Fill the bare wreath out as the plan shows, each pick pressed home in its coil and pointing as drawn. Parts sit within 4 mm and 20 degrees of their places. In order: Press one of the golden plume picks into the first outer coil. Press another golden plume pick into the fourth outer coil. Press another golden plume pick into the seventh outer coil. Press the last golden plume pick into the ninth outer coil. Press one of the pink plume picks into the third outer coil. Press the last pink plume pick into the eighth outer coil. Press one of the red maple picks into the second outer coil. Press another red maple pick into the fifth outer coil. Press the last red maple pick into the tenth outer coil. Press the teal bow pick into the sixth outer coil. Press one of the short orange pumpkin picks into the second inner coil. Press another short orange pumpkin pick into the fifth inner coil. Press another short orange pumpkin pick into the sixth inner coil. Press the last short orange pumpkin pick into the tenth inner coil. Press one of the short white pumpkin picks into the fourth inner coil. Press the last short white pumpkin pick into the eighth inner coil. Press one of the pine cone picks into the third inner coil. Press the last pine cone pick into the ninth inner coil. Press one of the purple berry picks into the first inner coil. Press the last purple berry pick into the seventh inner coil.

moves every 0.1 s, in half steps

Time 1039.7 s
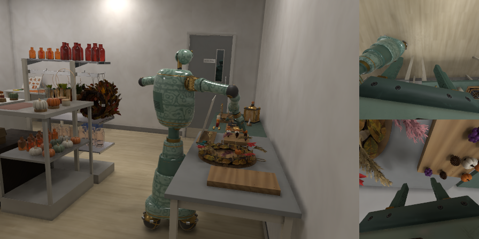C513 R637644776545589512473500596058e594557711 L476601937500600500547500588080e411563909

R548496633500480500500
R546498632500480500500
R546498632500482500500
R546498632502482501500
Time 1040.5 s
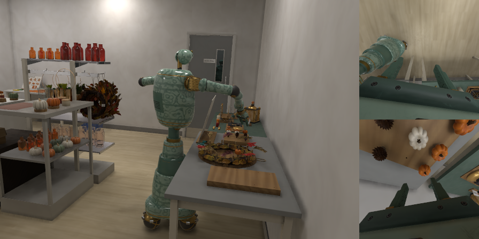C513 R657648831540589523449500586058e607563761 L476601937500600500547500588080e411563909

R516558535
R507540508501498498500
hold
hold
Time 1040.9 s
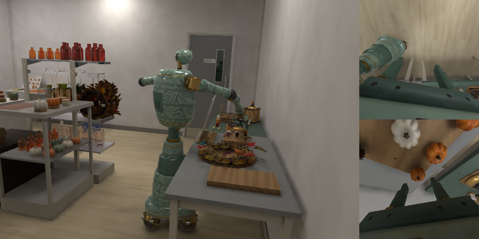C513 R659656836539589525446500584058e604570769 L476601937500600500547500588080e411563909

R500502496
hold
hold
R500500496
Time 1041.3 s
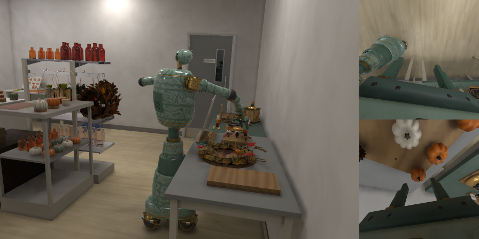C513 R659656835539589525446500584058e604570769 L476601937500600500547500588080e411563909

R500500496
hold
hold
R504520505
